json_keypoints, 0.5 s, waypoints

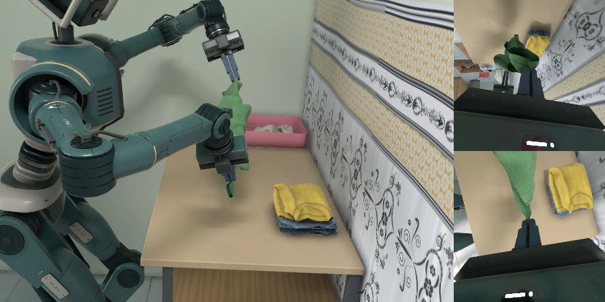R 442 -185 167, 26 51 -82, 96 -12 24, 3. L 463 102 342, 36 -48 -80, 92 5 38, 3. Base. Camera 344 -1238 646, 8 93 -37, 100 -6 6
{"right": {"points": [410.3, -246.2, 265.3, 431.1, -183.9, 164.2, 452.9, -186.5, 169.6]}, "left": {"points": [420.0, 159.0, 438.8, 473.5, 102.4, 346.8, 452.6, 101.3, 338.1]}, "base": [0.0, 0.0, 0.000]}

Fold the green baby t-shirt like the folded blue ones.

{"right": {"points": [414.9, -219.8, 248.7, 434.2, -143.5, 157.5, 453.6, -145.9, 161.8]}, "left": {"points": [411.9, 151.9, 495.0, 469.0, 83.5, 413.6, 445.6, 81.3, 403.1]}}
